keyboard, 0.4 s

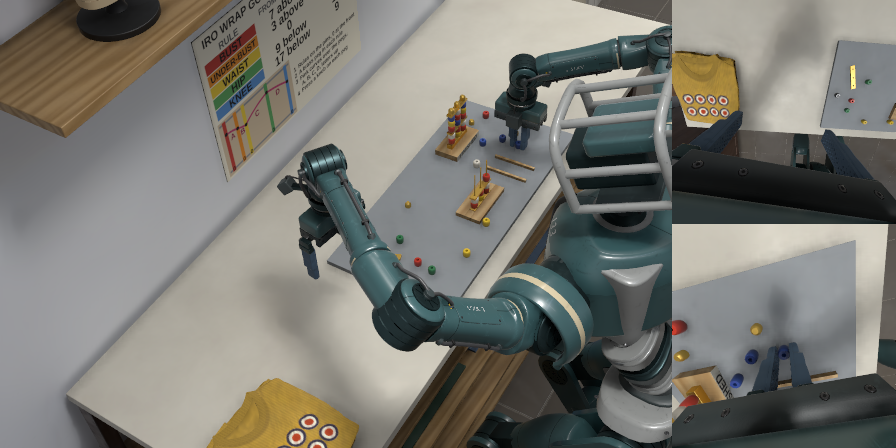R 287 1456 1623, 0 100 0, 83 1 -56, 16. L -121 1202 1086, 0 100 0, 68 0 73, 110. Base. Camera 2289, -7 72 69, 99 10 0

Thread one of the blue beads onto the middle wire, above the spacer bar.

R> a16 r62 s26 x16
